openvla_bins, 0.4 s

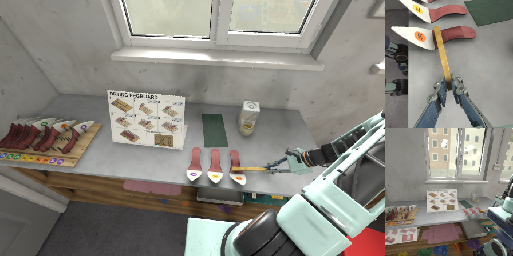R 375 205 781, -51 42 76, 6 -86 51, 13. Base. Head 6 49. Camera 762, 0 -66 -75

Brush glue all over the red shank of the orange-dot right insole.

113 129 131 128 128 128 17 128 128 128 128 128
